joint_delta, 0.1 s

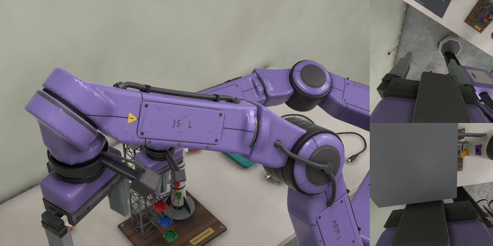R joints 110 -14 77 50 78 106 -136, 534 127 234, 9 -2 -100, -29 -96 0, 7. L joints 160 -7 -65 63 84 -149 7, 368 471 562, 0 0 -100, 0 -100 0, 94. Torso joints 731. Camera 11 765 1132, 44 -62 -65, -82 -57 -1

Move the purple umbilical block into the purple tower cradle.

R500498499496500502496493 L500501500500500500500500
